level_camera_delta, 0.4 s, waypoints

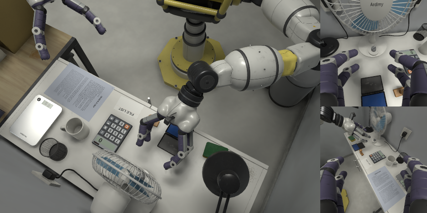R -390 779 604, 36 61 -70, -87 -3 -48, 202, tips 29 -117 235, 29 116 235, -29 116 235, -29 -116 235. L -81 974 223, -49 65 -57, -77 -1 64, 109, tips 29 68 234, 29 -67 235, -29 -67 235, -29 67 235. Camera 1116, -7 92 38, 100 7 0

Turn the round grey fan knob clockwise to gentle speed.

R500500500 L500488521507489493501t500500500i500500500m500500500r500500500
